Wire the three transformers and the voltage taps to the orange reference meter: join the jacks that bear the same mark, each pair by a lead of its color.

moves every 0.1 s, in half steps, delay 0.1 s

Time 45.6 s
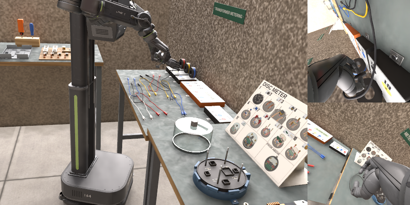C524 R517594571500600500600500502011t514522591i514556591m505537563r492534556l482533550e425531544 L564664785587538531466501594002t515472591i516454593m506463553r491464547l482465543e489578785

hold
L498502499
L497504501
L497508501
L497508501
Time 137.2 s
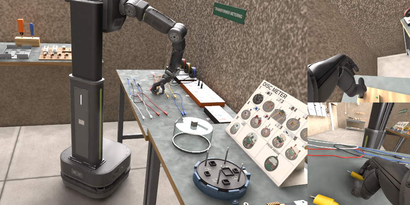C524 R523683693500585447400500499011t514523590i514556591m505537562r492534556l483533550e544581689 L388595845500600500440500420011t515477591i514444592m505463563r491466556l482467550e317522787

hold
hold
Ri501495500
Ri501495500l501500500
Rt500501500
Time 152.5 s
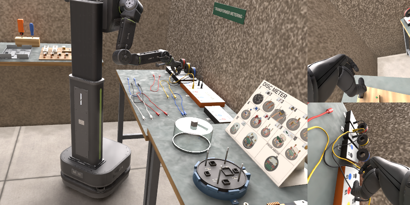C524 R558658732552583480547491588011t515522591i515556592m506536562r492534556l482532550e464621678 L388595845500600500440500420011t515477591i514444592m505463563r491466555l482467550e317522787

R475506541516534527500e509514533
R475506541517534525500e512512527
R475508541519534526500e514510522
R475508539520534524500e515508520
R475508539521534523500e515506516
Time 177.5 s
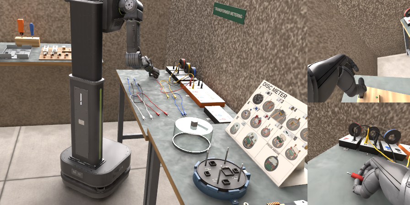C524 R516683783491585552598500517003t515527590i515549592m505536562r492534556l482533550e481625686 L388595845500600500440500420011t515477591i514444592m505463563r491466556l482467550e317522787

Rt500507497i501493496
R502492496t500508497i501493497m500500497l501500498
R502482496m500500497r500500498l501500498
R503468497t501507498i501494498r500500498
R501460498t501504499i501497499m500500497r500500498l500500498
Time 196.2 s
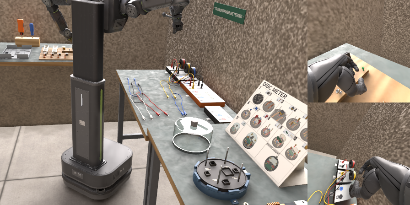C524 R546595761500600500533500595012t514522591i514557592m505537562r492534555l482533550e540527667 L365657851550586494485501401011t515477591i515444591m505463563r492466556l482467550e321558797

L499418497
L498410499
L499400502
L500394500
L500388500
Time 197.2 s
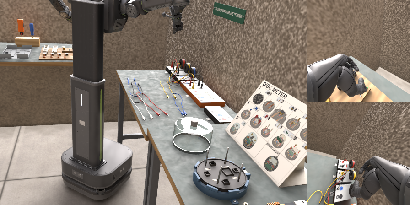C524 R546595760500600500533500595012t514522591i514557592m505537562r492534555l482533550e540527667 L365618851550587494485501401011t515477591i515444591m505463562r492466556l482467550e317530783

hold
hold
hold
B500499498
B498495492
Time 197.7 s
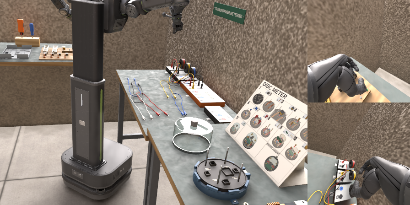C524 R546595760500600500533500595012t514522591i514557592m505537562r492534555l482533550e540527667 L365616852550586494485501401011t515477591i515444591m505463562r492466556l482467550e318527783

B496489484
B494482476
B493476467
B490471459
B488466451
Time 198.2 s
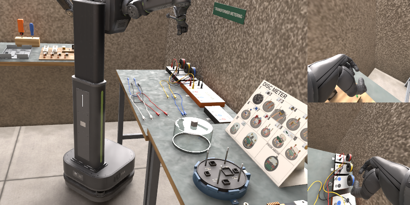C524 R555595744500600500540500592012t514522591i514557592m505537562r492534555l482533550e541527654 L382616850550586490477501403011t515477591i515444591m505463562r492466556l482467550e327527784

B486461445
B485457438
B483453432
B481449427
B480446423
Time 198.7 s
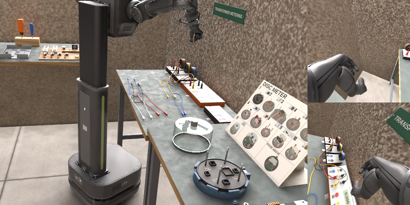C524 R573595696500600500559500580012t514522591i514557592m505537562r492534555l482533550e539527613 L427616837546586479456501410011t515477591i515444591m505463562r492466556l482467550e358527786

B479445420
B478443417
B477442416
B477441415
B477441415
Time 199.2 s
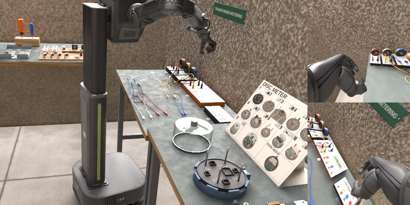C524 R579595626500600500581500559012t514522591i514557592m505537562r492534555l482533550e523527558 L482616804538586466431501427011t515477591i515444591m505463562r492466556l482467550e400527776

L496498498 B478442416
B478443418
B479445421
B480448424
B482451429
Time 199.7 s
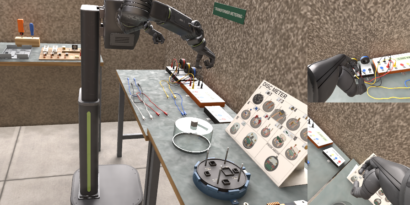C524 R564595557500600500595500533012t514522591i514557592m505537562r492534555l482533550e490527509 L524615756526586457413501451011t515477591i515444591m505463562r492466556l482467550e438527754

B483454434
B485458440
B487463446
B489468454
B491473462
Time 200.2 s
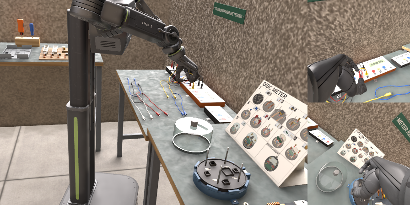C524 R539595511500600500599500511012t514522591i514557592m505537562r492534555l482533550e455527479 L546615713516586452404502472011t515477591i515444591m505463562r492466556l482467550e462527730

B493478470
B495484478
B497491486
hold
hold
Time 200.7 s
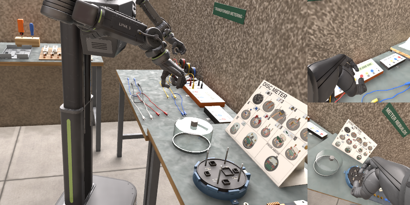C524 R527595494501600500600499502012t514522591i514557592m505537562r492534555l482533550e438527469 L551615696511586451402502480011t515477591i515444591m505463562r492466556l482467550e471527717

hold
hold
hold
hold
hold
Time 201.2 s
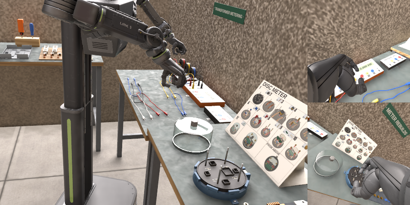C524 R528595496500600500600500502012t514522591i514557592m505537562r492534555l482533550e438527469 L551616697511586451402501480011t515477591i515444591m505463562r492466556l482467550e471527718

hold
hold
L497524497
L497550492497502501500
L496586489
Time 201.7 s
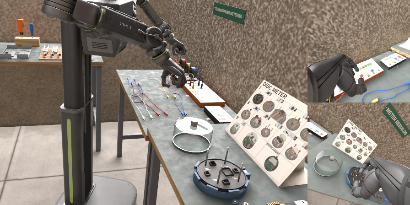C524 R528595495500600500600500502012t514522591i514557592m505537562r492534555l482533550e438527469 L551618696511586451402501480011t515477591i515444591m505463562r492466556l482467550e471528718

L496610489
L496626489498502499500
L497632488497502501500
L498634486
L498632486501502503500
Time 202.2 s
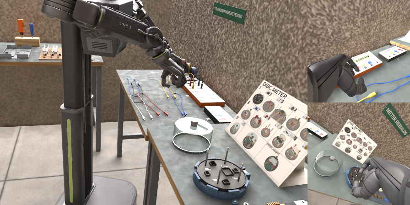C524 R528595496500600500600500502012t514522591i514557592m505537562r492534555l482533550e438527469 L551642694510585448402501481011t515477591i515444591m505463562r492466556l482467550e474549721

L498630490
L498626495502502501500e596570469
L496610498
L495588498
L495552498
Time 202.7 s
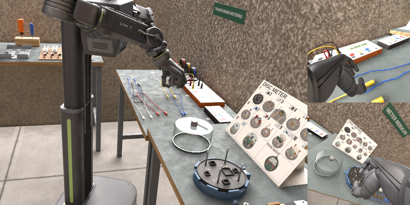C524 R528595495500600500600500502012t514522591i514557592m505537562r492534555l482533550e438527469 L551669692509584447401500483011t515477591i515444591m505463562r492466556l482467550e493565716

hold
hold
hold
L498500499
L498500499500498500500
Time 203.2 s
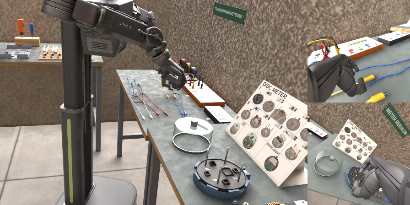C524 R528595495500600500600500502012t514522591i514557592m505537562r492534555l482533550e438527469 L551674692509585447401500483011t515477591i515444591m505463562r492466556l482467550e496570714

L501508494500492500500
L502514486500484500500
L503526475500474500500
L503534470500470500500
L502540477500472500500
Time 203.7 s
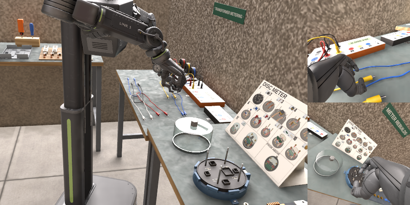C524 R528595495500600500600500502012t514522591i514557592m505537562r492534555l482533550e438527469 L551677689514584448404500473011t515477591i515444591m505463562r492466556l482467550e497572713

L501542483502480501500
L500530491
hold
hold
Lt499501501
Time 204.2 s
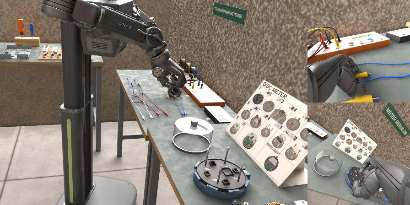C524 R527595495500600500600500502012t514522591i514557592m505537562r492534555l482533550e438527469 L552683686520585451407500462011t515477590i515444591m505463562r492466556l482467550e499577710

hold
hold
Lt498501502
Ll501499500
Lt498502502
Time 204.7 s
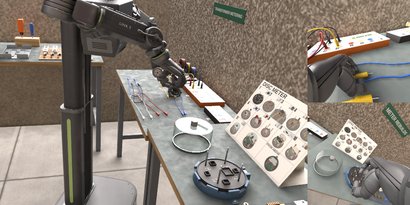C524 R527595495500600500600500502012t514522591i514557592m505537562r492534555l482533550e438527469 L552683686520585451407499462011t515477590i515444591m505463562r492466556l482467550e499577710

Lt499496501i500505500
hold
Lt500496501l500501500
Lt500502501i501505500
Lt499502500i500505500
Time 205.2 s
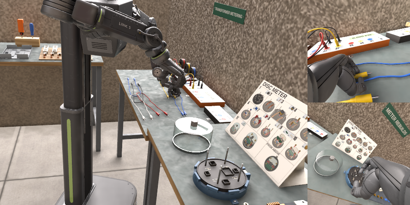C524 R527595495501600500600499502012t514522591i514557592m505537562r492534555l482533550e438527469 L552683686519585451407499462007t515475590i515448592m505463562r492466556l482467550e499577710

Li501505500
Li501505500
Lt499501501i501505500
Li500505499
Lt499498500i500502498
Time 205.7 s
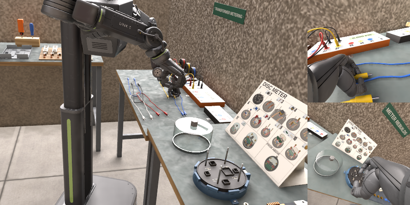C524 R527595495500600500600500502012t514522591i514557592m505537562r492534555l482533550e438527469 L552683686520585451407500462005t515477589i516455592m505463562r492466556l482468550e499577710

Lt500494499i501505496m500500498r500500498l500500498
Lt500491498i502508495m500500497
L500500500r500500497l501500498
L500492500t500492497m500500497l501500498
L500480500t500492497i502510495r500500498
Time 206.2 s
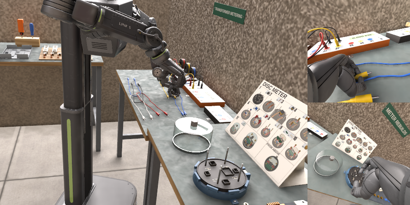C524 R527595495500600500600500502012t514522591i514557592m505537562r492534555l482533550e438527469 L552683686520585451407499462003t516474590i516455592m505463559r492466553l483468548e499577710

L500464500t500491496m500500497r500500498l500500498
L498454499
L498450499499500497500m500500497r500500498l500500498
L498458499
L498474499m500500498r500500498l500499498
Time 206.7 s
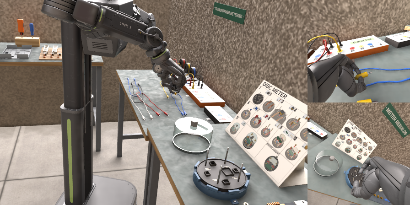C524 R528595495500600500600500502012t514522591i514557592m505537562r492534555l482533550e438527469 L552675686520585451407500462003t516474591i516455593m505463555r492466550l482467545e496572713

L500488500
Lm500499498r500499498
hold
hold
hold
hold
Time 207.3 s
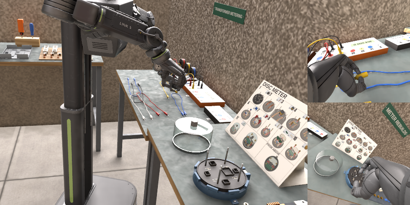C524 R528595495500600500600500502012t514522591i514557592m505537562r492534555l482533550e438527469 L552673686520585451407500462003t516474591i516455593m506462553r492466548l482466544e495570715

hold
L504492500505506502500
L510484498511514505500t500487493i503513490r500499499l500499500
L519476498519522506500t501483491i504516488
L523472497523530506500i504517487l500499499
L526470496526534505500t501482490r499499499
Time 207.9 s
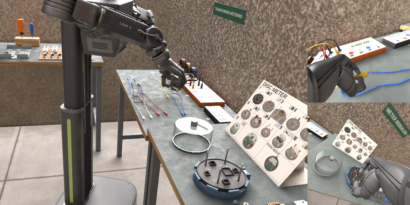C524 R528595495500600500600500502012t514522591i514557592m505537562r492534555l482533550e438527469 L554671686514589456405500470003t516474591i516456592m506462553r492465547l482466543e494568715

L524472496527538504500t501484491i504516488
L522476495525538503500t500489494i502512492
L521478497525540503500t500491496i502510494
L521482497524540500500
L521482497523540497500
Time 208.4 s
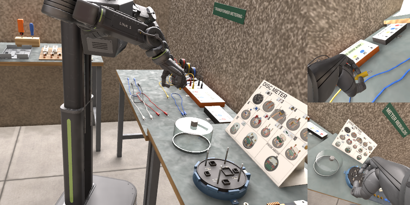C524 R528595495500600500600500502012t514522591i514557592m505537562r492534555l482533550e438527469 L559666686501596472400500498003t515474591i516456593m506462553r491464547l482465543e496564716

L520484496523540497500
L519484498524540496500
L519486498522540495500
L517488497520540494500
L517488497520542494500
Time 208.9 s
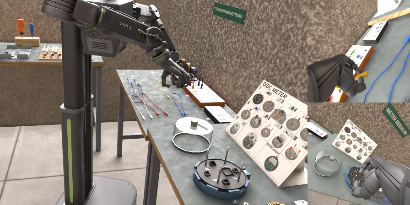C524 R528595495500600500600500502012t514522591i514557592m505537562r492534555l482533550e438527469 L564663686498599489404501528003t515474591i516456593m506462553r491464547l482465543e500561714

L514488498519542491500
L516488499520542489500
L514490498518540489500
L517490497517540486500t501490495
L517490497517540486500t501489495i502511493
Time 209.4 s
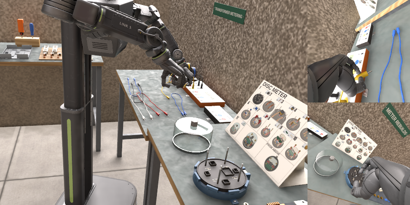C524 R528595495500600500600500502012t514522591i514557592m505537562r492534555l482533550e438527469 L568661686504600503417501556003t515474591i516456593m506462553r491464547l482465543e501562714

L516488499516540483500t501488494i502512492
L517486497517538481500t501486493i503513491
L517486497518538480500t501485492i503514490
L519486498517536477500t501486493i503513491
L521488498518534475500t501488494i503512492
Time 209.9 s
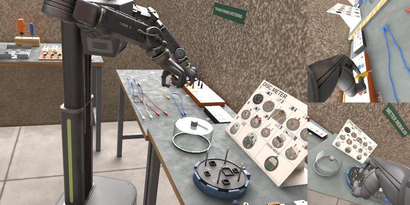C524 R528595495500600500600500502012t514522591i514557592m505537562r492534555l482533550e438527469 L572658685519597513437502578003t516474591i516456593m506462553r491464547l482465543e499564714

L522486499517532473500t500490495i502510493
L523486497516530470500i502509494
L525486498516528465500i502510494
L528484497517524464500t500488494i502511492
L530484496516518459500t500490495i502510493
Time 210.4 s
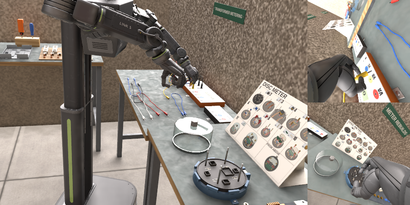C524 R528595495500600500600500502012t514522591i514557592m505537562r492534555l482533550e438527469 L578655685543589517457503590003t516474591i516456593m506462553r491464547l482465543e497568714

L533482495517512457500t500491496i502509494
L534482498517506457500t501489495i502511493
L537482497516502455500t501487494i503512492
L535490501515502456500t501485492i503514490
L530516503514500460500t501484491i503515489e449620453
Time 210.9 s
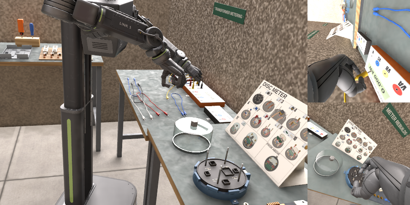C524 R528595495500600500600500502012t514522591i514557592m505537562r492534555l482533550e438527469 L587651684569569523465504594003t516474591i516456593m506462553r491464547l482465543e491578713

L522542505512500468500t501482490i504516488e455634429
L511560505i504517487e465624423
L501562503504498491500e481590432
L498546499e494552455
L499524497t501483490i503514489e500524476
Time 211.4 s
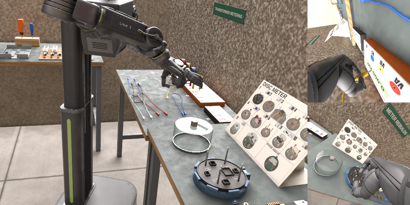C524 R528595495500600500600500502012t514522591i514557592m505537562r492534555l482533550e438527469 L591660685580554527466503594003t516474591i516457592m506462553r491464547l482465543e483602701

Lt500488494i502510493
L498500499t500489494i502509494
hold
hold
hold
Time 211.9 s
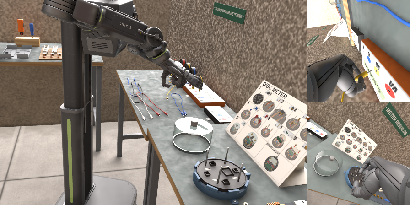C524 R528595495500600500600500502012t514522591i514557592m505537562r492534555l482533550e438527469 L591662685580554527466503594003t515474591i516456592m506462553r491464547l482465543e483605698

hold
hold
hold
L498502499506500492500
L498504499510500483500e479544455
L496506500515500476500
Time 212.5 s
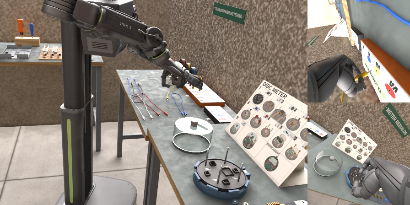C524 R528595495500600500600500502012t514522591i514557592m505537562r492534555l482533550e438527469 L591663685581552528466503594003t515474591i516456592m506462553r491464547l482465543e483606697

L495506502515498476500e474562427
L495506502512498483500
hold
hold
hold
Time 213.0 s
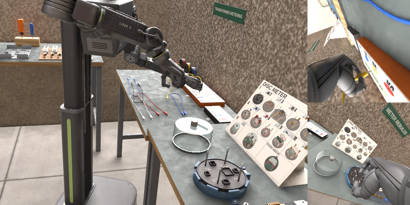C524 R528595495500600500600500502012t514522591i514557592m505537562r492534555l482533550e438527469 L591663685587539532466499594003t515474591i516456593m506462553r491464547l482465543e478616686

hold
Lt501491495i502509494
hold
hold
hold
hold
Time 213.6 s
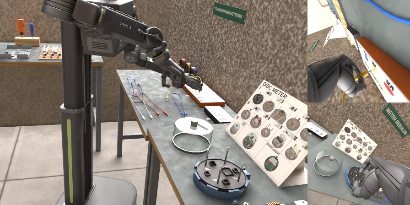C524 R528595495500600500600500502012t514522591i514557592m505537562r492534555l482533550e438527469 L591663685587539532466499594003t516474591i516456593m506462553r491464547l482465543e478616685

L498502504
L498504504
L498506504e504510482
L499508502e503512479
L497508501
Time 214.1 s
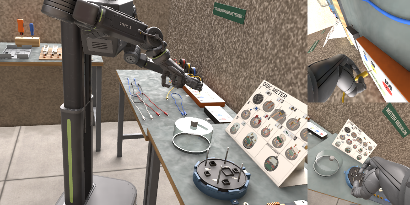C524 R528595495500600500600500502012t514522591i514557592m505537562r492534555l482533550e438527469 L591664685587539532466499594003t516474591i516456593m506462553r491464547l482465543e478617684

L498508499
L497508501
L499508502
hold
hold
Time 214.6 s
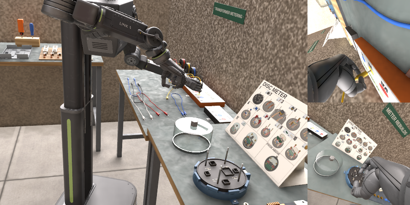C524 R528595495500600500600500502012t514522591i514557592m505537562r492534555l482533550e438527469 L591666685587539532466499594003t516474591i516456593m506462553r491464547l482465543e479618682

Lt500490495i502510494
Lt500488494i502511493
Lt501486493i503513491
Lt501485492i503515490
Lt501483491i503516488
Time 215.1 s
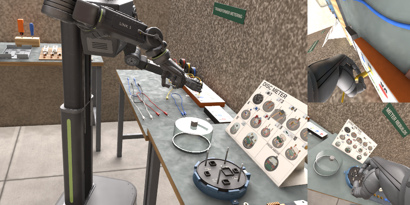C524 R528595495500600500600500502012t514522591i514557592m505537562r492534555l482533550e438527469 L591666685587539532466499594003t515474591i516456593m506462553r491464547l482465543e479618681

L497500501t501486493i503514491
Lt501487494i503512492
L499500502502500501500t501485492i503515490
L501502503503500503500t502481489i504517486
L501506503t502478486i505520483
L501510503498500504500t503476484i506522480
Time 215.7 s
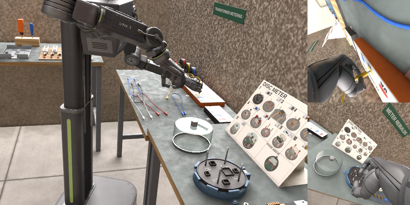C524 R528595495500600500600500502012t514522591i514557592m505537562r492534555l482533550e438527469 L591666685586539532466498594003t515474591i516456593m506462553r491464547l482465543e479618682

L498514504489500504500t503474481i506524477
L498518504482500505500t504472479i507525474
L498520504478500505500t505471477i508526472
L498524504476500504500t505472478
L499526502480500504500
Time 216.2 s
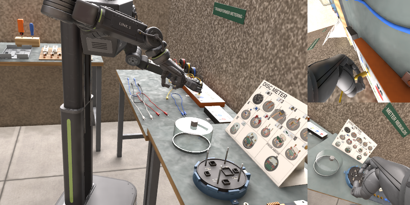C524 R527595495501600500600499502012t514522591i514557592m505537562r492534555l482533550e438527469 L591668686585544529466504594002t514472590i515455593m506462553r491464547l482465543e481618681

L499524502488500503500
hold
L500516500499500502500
L501508498512500499500
L502500496524500496500
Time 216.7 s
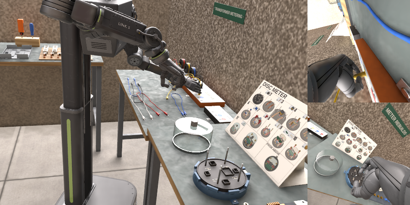C524 R527595495501600500600499502012t514522591i514557592m505537562r492534555l482533550e438527469 L591670686584547525465512593001t511471589i515453593m506462553r491464547l482465543e484618680

L502498496522500495500
hold
hold
hold
L499498497t505475481i507527475
